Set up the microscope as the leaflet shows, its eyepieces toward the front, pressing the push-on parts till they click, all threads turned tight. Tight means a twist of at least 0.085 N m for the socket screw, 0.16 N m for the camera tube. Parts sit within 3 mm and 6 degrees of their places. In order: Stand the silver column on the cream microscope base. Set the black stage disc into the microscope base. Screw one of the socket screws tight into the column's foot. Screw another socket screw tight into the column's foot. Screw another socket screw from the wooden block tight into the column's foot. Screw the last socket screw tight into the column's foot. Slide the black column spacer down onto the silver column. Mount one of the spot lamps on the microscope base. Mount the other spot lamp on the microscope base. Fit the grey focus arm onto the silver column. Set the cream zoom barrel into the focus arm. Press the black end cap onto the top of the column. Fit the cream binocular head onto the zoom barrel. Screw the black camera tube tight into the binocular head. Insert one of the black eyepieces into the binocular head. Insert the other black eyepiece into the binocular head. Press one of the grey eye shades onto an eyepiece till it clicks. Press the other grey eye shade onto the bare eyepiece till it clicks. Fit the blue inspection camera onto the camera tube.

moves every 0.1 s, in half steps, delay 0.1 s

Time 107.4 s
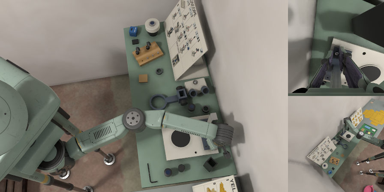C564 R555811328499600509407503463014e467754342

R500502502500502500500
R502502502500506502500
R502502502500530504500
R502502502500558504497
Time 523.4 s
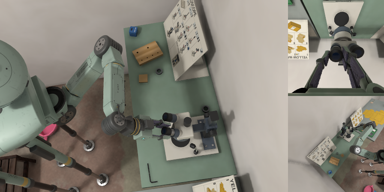C564 R498752328571570508489501599036e441723412

hold
hold
R504504500
R508508502
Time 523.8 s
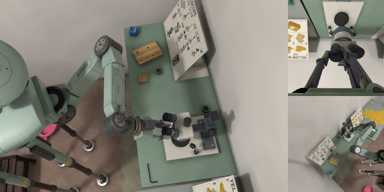C564 R498752328571570508488500599036e441723411

R514514502
R516514502
R512512502
R508508502
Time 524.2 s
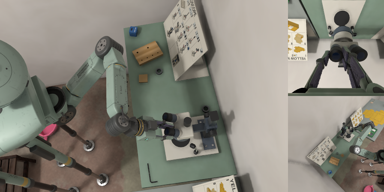C564 R501755328571570508488500599036e442724412

hold
hold
R504504500500500500514
hold
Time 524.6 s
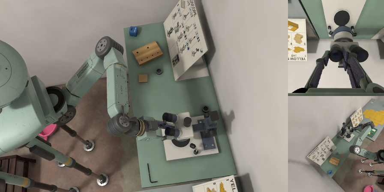C564 R502755328571570508488500599038e442724412

hold
hold
hold
hold
R488490500
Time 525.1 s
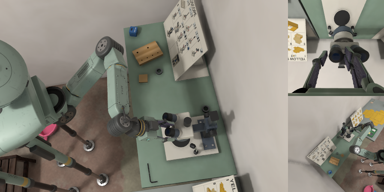C564 R502755328571570508488500599050e442724412

R474480500500500500512
R452478505500500502500
R436486515500498508500
R429506539498496514500e477508534
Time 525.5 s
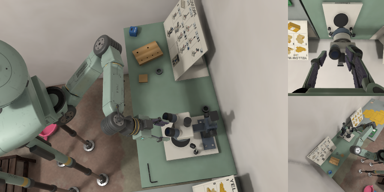C564 R493752330569571508488500599063e439722413

R433526565498494518500e469528555
R446540585498494520500e459544571
R458542593498494520500e451552575
R468544597496494520500e441554575
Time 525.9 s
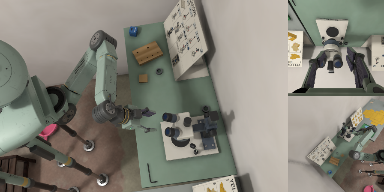C564 R481759348558581509484500599062e431730426

R476546600496492520500e417534574
R482546602496492518500e411534568
R484546602498494518500e413538560
R488544598496494520500e413526548
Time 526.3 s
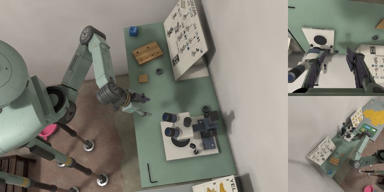C564 R477769368547588510479500598062e414738441

R492544600496494520500e413522540
R494544602496494518500
R496548602496494518500
R500548600496494518500
